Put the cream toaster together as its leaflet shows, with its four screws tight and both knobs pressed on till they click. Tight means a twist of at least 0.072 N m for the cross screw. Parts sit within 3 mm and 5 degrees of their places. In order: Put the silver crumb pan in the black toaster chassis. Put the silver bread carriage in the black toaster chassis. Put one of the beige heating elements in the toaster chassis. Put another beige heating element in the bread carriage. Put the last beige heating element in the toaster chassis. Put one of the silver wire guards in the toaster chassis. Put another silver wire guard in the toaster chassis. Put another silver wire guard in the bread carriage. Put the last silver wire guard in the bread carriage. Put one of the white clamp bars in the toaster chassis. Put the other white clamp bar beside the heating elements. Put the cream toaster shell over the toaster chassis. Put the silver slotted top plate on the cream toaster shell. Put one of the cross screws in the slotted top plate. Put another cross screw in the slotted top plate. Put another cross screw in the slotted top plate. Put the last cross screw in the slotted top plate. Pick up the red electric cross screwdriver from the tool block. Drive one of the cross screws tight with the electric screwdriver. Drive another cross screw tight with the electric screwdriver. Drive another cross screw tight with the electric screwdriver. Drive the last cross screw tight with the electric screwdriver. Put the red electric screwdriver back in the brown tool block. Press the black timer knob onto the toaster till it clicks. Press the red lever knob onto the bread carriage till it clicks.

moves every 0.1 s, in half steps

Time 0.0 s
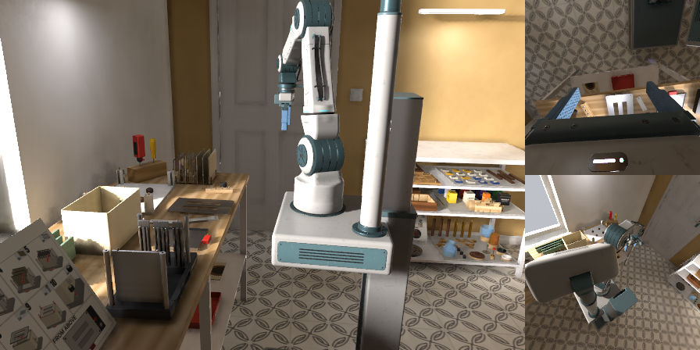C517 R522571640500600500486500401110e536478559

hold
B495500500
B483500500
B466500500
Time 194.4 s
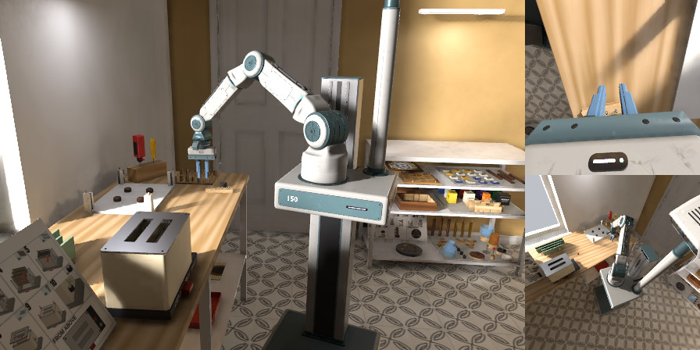C517 R437631669500600499400500505022e497516637

R505530626
R504536614
R503544585
R502544556
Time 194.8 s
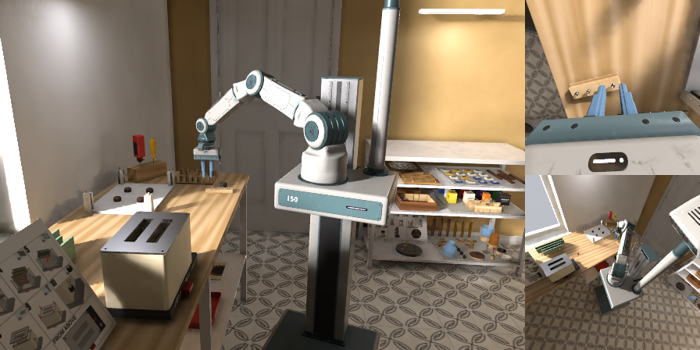C517 R438638690500600499400500505022e497533646

R500528526
hold
hold
hold
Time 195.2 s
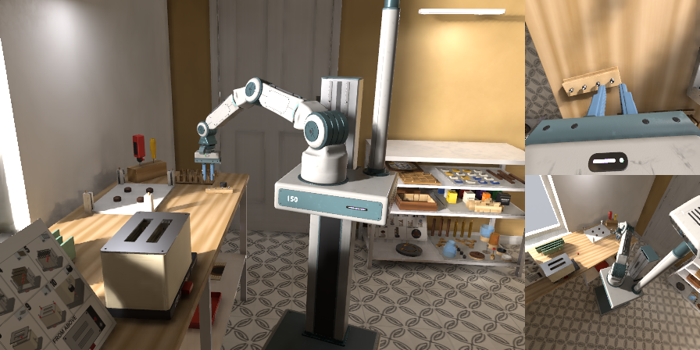C517 R438642695499600499400499505022e497538647

R500500500
hold
R500512500
R500534500
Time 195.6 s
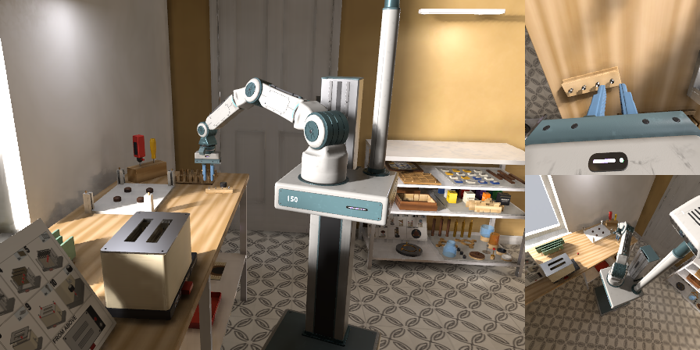C517 R438644695499600499400499505022e497539647

R502548501
R502548501
R500534500
hold
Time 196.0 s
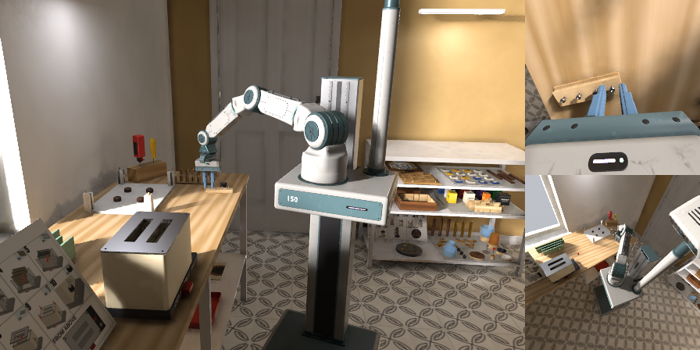C517 R438652695499600499400499505022e495546648

R500504500
hold
R500500500500500500478
R500500500
hold
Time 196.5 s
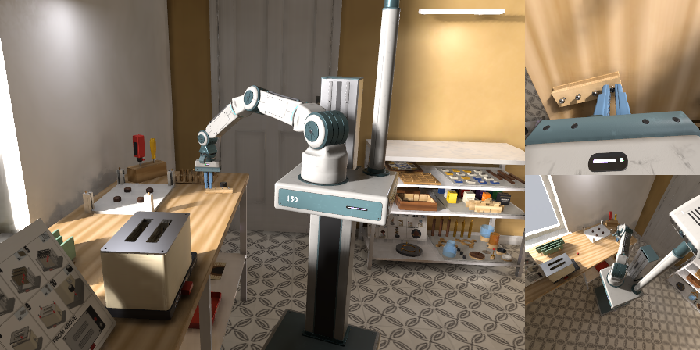C517 R438653695499600499400499505008e495546648

hold
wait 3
R500474500e508482503
R502446494e511458502
R500420467e515418491
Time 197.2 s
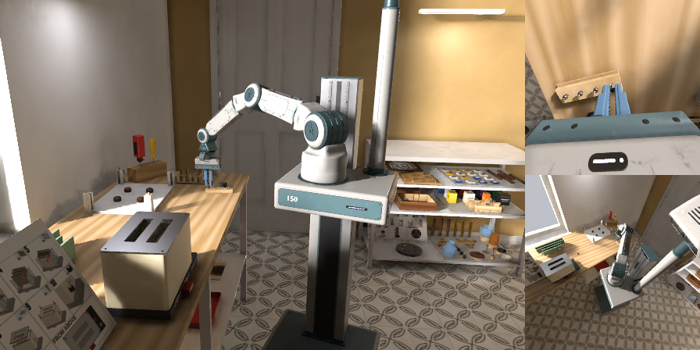C517 R438648695499600499400499505008e497542648

R502414433
R503418402
R505434384
R505454373
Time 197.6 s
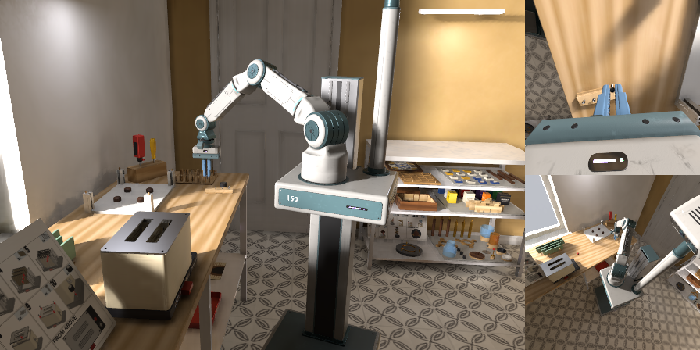C517 R439632677499600500400499505008e499519640

R504468367e498422444
R503476365
R503478365
R505476366
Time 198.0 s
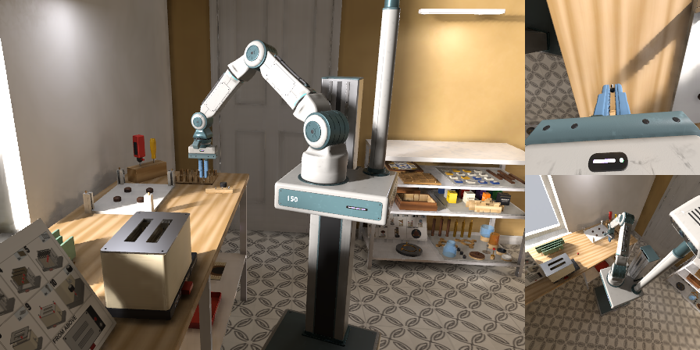C517 R439626650499600500400499505008e497504628

R506476364e492448434
R505476366
R505478366
R503478365
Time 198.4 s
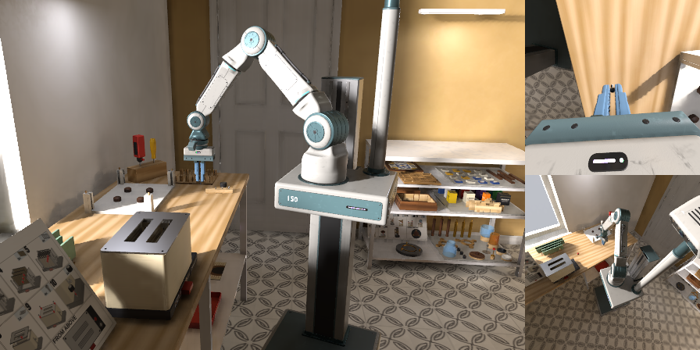C517 R441621623500600500400500505008e495494613

R503478365e494466427
R505476366e496470431
R505478366
R503478365
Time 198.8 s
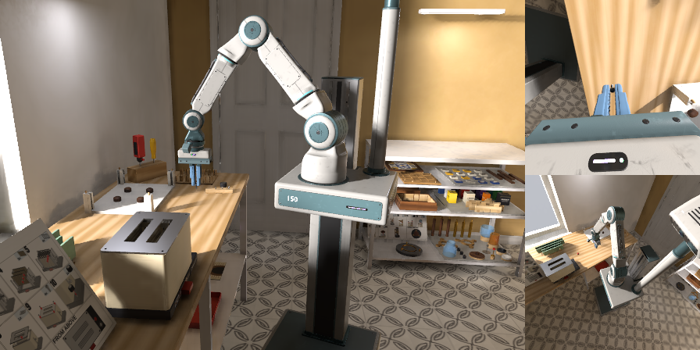C517 R442616595500600500400500505008e494487598

R503478365
R504476367e501482432
R505476366e503486436
R505478366e501490435
